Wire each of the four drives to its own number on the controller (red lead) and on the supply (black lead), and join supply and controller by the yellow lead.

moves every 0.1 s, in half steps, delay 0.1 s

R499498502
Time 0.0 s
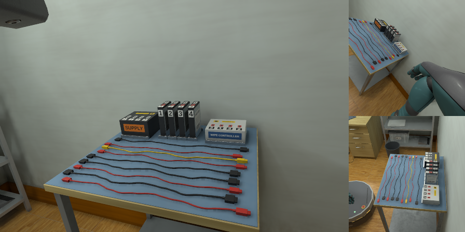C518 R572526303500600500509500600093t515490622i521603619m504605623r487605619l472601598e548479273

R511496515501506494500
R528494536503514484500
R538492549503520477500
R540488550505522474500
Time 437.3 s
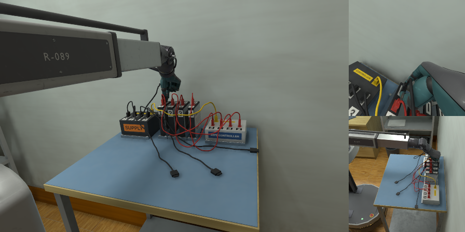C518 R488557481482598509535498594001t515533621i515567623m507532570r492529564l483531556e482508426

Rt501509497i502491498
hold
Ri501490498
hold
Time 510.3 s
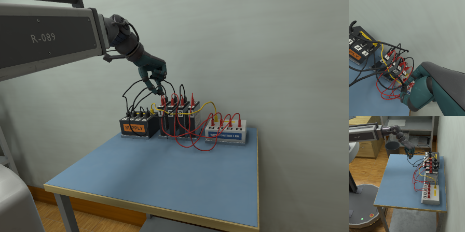C518 R487535430521598493551495586002t514532621i515566622m507533570r492528564l483531556e461489385

R571488587509492515500t503517493i503481495
R571492587509494515500t503518493i503480495
R570494586509494515500
R571498587508492517500
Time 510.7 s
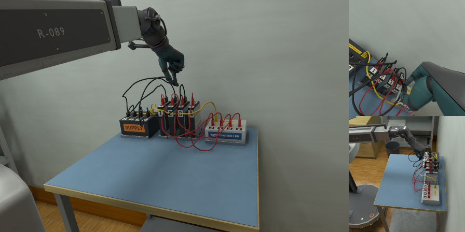C518 R500533446510599499546496589001t514532621i515566623m507533570r492528564l483531556e475486397

R569506584509492519500
R565518578508492521500
R547538557509492525500
R530556537507492529500
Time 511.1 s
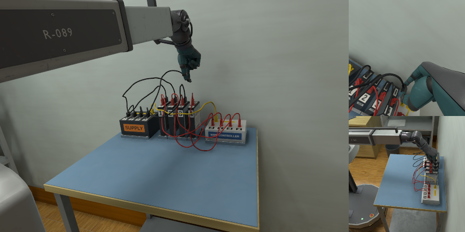C518 R514534465496600505541497591001t514532621i515566623m507533570r492528564l483531556e496487413

R518566523505492528500
R514570513505492528500
R509560504505494519500
R506544496502498510500
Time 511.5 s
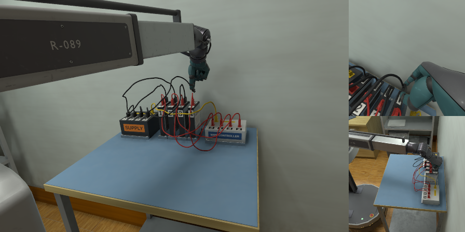C518 R518547471474596508535501594001t514532621i515566623m507533570r492528564l483531556e511499418

R502524496
R501508498t502512496i502487497
Rt501506498i501493499
hold
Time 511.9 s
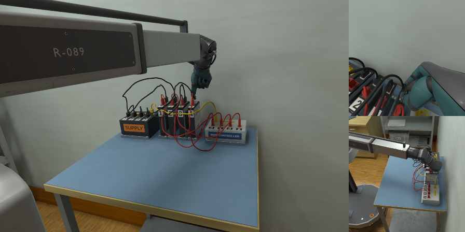C518 R519553470470595509534502594002t514532621i515566623m507533570r492528564l483531556e514505417

hold
hold
hold
R505504498501500509500
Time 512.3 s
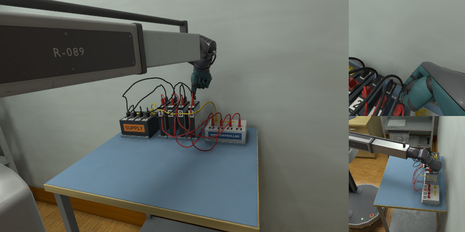C518 R519553470470595509535502594003t514531621i515566623m507533570r492528564l483531556e514505417

R511508496504502517500
R515508496506502518500
R511508496504502517500
R505506498
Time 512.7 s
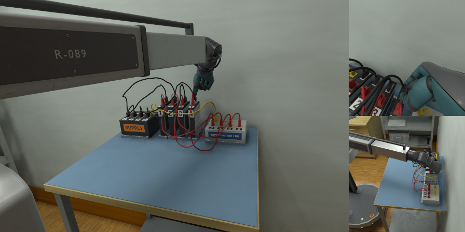C518 R521554469460591512535503594003t514531621i515566623m507533570r492528564l483531556e520509416

R499506502501500503500
R494506504
R491506507
R491508507
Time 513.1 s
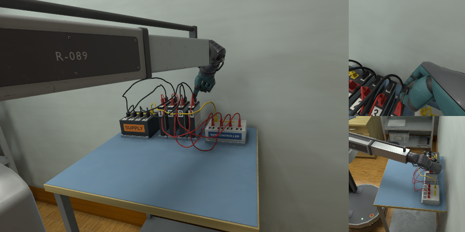C518 R520556470457589513535504593003t514531621i515566623m507533570r492528564l483531556e520510416

R493508506t502510498i501490498
R501504498503500499500
R509502493506500496500t502512497i502488498
R512502492503500484500t502514496i502486497
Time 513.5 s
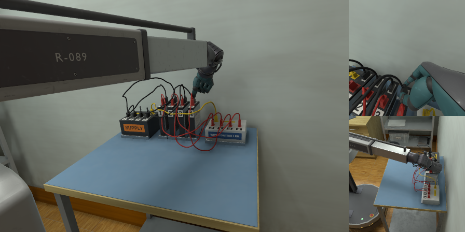C518 R519557470458590513535503594003t514531622i515565623m507533570r492528564l483531556e519511416

R509502495497500471500t502516494i503483496
R501502498493500466500t502519493i503481495
R497502501489500469500t502521492i503479494
R497500501492500479500i503478494
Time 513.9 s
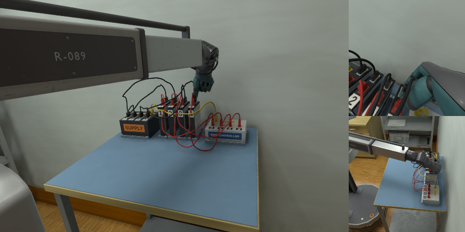C518 R521557469474596512535497594002t515532622i516565623m507533570r492528564l483531556e513509415

hold
hold
R502502501t503522491i501478493
hold
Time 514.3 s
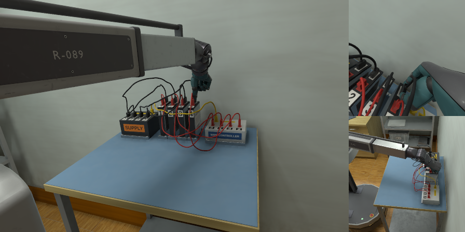C518 R521557469483598509535498594002t514531622i518564623m507533570r492528564l483531556e510508416

hold
hold
hold
hold
hold
